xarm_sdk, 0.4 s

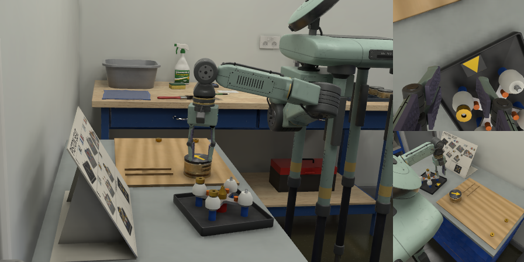R 602 312 993, 0 0 -100, -96 29 0, 42. Base. Camera 874 1636 1415, -18 -95 -25, -98 18 5
arm.set_servo_cartesian([601.6, 312.0, 993.1, 180.0, 0.2, -106.9])
arm.set_gripper_position(295)
base.move(0.0, 0.0, 0.0)

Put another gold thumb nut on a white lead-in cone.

arm.set_servo_cartesian([587.2, 227.2, 989.5, 180.2, -0.2, -89.6])
base.move(0.1, 0.0, 0.0)
